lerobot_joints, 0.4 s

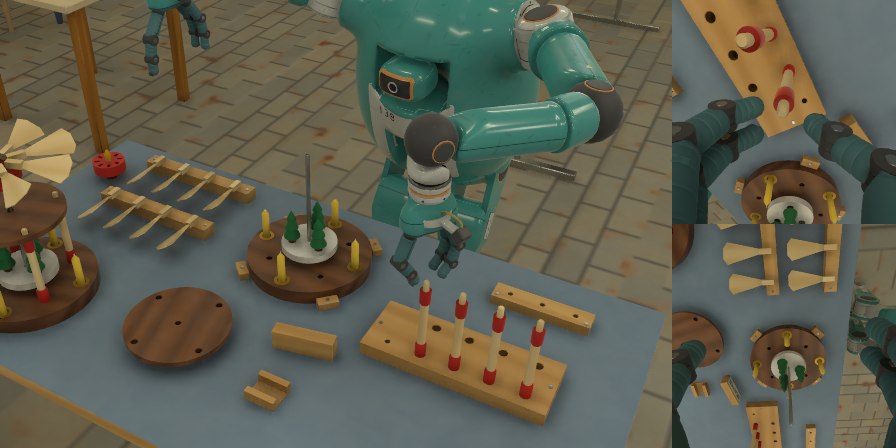R joints 116 82 -66 92 -68 109 39, 471 -311 1140, -1 4 -100, -100 -4 0, 115, tips 0 -67 146, 12 65 146, -12 65 147. L joints 98 58 -64 70 -89 100 7, 588 265 966, -6 2 -100, 89 -46 -6, 28, tips 0 23 145, 12 -22 147, -12 -22 147. Torso joints 439. Base. Camera 1420 624 1709, -68 -43 -59, -53 85 0
{"right_j1.pos": 116.0, "right_j2.pos": 82.4, "right_j3.pos": -66.5, "right_j4.pos": 92.3, "right_j5.pos": -68.2, "right_j6.pos": 109.5, "right_j7.pos": 39.1, "right_grip.pos": 91, "right_thumb_x.pos": 0.0, "right_thumb_y.pos": -66.7, "right_thumb_z.pos": 145.8, "right_index_x.pos": 11.5, "right_index_y.pos": 65.1, "right_index_z.pos": 146.4, "right_middle_x.pos": -11.5, "right_middle_y.pos": 64.9, "right_middle_z.pos": 146.6, "left_j1.pos": 98.4, "left_j2.pos": 57.8, "left_j3.pos": -64.3, "left_j4.pos": 70.1, "left_j5.pos": -88.6, "left_j6.pos": 100.2, "left_j7.pos": 7.1, "left_grip.pos": 22, "left_thumb_x.pos": 0.0, "left_thumb_y.pos": 23.0, "left_thumb_z.pos": 145.5, "left_index_x.pos": 11.5, "left_index_y.pos": -22.2, "left_index_z.pos": 146.5, "left_middle_x.pos": -11.5, "left_middle_y.pos": -22.5, "left_middle_z.pos": 146.8, "t1.pos": 438.6, "forward.pos": 0.0, "left.pos": 0.0, "turn_left.pos": 0.0}

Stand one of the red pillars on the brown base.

{"right_j1.pos": 116.0, "right_j2.pos": 82.3, "right_j3.pos": -66.5, "right_j4.pos": 92.3, "right_j5.pos": -68.2, "right_j6.pos": 109.5, "right_j7.pos": 39.1, "right_grip.pos": 92, "right_thumb_x.pos": 0.0, "right_thumb_y.pos": -67.6, "right_thumb_z.pos": 146.1, "right_index_x.pos": 11.5, "right_index_y.pos": 65.5, "right_index_z.pos": 146.3, "right_middle_x.pos": -11.5, "right_middle_y.pos": 65.0, "right_middle_z.pos": 146.2, "left_j1.pos": 96.5, "left_j2.pos": 57.2, "left_j3.pos": -65.0, "left_j4.pos": 70.9, "left_j5.pos": -90.0, "left_j6.pos": 98.2, "left_j7.pos": 7.8, "left_grip.pos": 22, "left_thumb_x.pos": 0.0, "left_thumb_y.pos": 22.3, "left_thumb_z.pos": 145.4, "left_index_x.pos": 11.5, "left_index_y.pos": -22.4, "left_index_z.pos": 146.5, "left_middle_x.pos": -11.5, "left_middle_y.pos": -21.7, "left_middle_z.pos": 146.8, "t1.pos": 438.7, "forward.pos": 0.2, "left.pos": 0.0, "turn_left.pos": 0.0}
